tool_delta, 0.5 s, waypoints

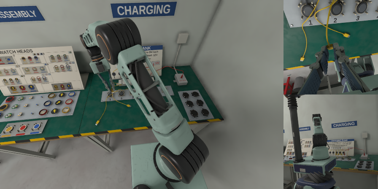R -197 507 439, 23 91 -33, 93 -11 35, 14. Base. Camera 651, 0 79 61, 100 0 0

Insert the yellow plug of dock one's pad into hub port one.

R556549445500565518486 B500500500
